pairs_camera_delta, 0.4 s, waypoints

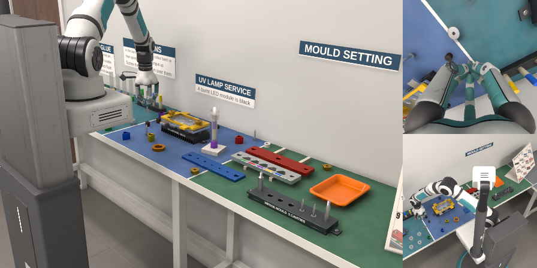R -240 -136 1803, -2 93 38, 72 -25 64, 2, tips 0 -10 146, 8 -2 146, 5 7 145, -5 8 146, -10 -3 145. Base. Camera 633, 1 -93 -37

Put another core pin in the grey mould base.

position x=+24 y=-29 z=-68 rotation rx=-0.5 ry=+0.1 rz=-0.2 grip=-2 thumb thumb_x=+0 thumb_y=+6 thumb_z=-3 index index_x=-9 index_y=+3 index_z=-6 middle middle_x=-5 middle_y=-7 middle_z=-5 ring ring_x=+6 ring_y=-8 ring_z=-6 little little_x=+7 little_y=+3 little_z=-4 | base forward=+0 left=+0 turn_left=+0.0
